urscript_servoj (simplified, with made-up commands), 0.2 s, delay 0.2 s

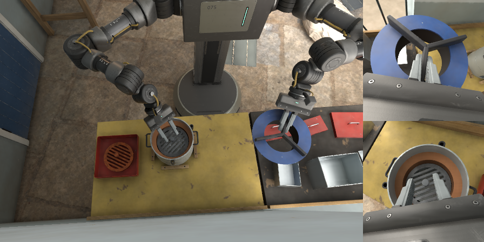R joints 90 56 -86 118 -54 -16 -69, 581 -244 160, 55 39 -74, 59 -81 0, 40. L joints 100 42 -82 123 -73 -30 -34, 597 179 248, 72 -27 -64, -36 -93 0, 10. Torso joints 691. Base. Camera 860 -179 1065, -35 -2 -94, 3 100 -3
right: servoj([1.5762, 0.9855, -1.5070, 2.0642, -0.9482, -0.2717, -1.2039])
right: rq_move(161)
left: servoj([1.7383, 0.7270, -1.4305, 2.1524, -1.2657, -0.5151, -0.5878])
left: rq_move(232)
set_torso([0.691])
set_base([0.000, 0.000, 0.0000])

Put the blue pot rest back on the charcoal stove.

right: servoj([1.6941, 1.1140, -1.4812, 2.1200, -1.0552, -0.2278, -1.0825])
left: servoj([1.7292, 0.5291, -1.4275, 2.0891, -1.2182, -0.5227, -0.6244])
left: rq_move(254)
set_torso([0.694])
